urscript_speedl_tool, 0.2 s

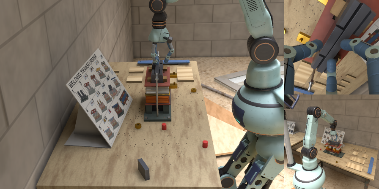R 57 578 1569, 1 100 -1, -100 1 6, 36, tips 0 -26 147, 22 13 147, -23 13 147. Base. Camera 802, -2 43 90, 100 4 0

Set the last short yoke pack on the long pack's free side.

speedl(in_tool([0.047, 0.007, -0.040, 0.00, 0.00, 0.00]), a=5)
rq_move(172)
set_thumb([0.000, -0.032, 0.003])
set_index([0.025, 0.014, -0.001])
set_middle([-0.028, 0.015, 0.001])
set_base([0.000, 0.000, 0.00])
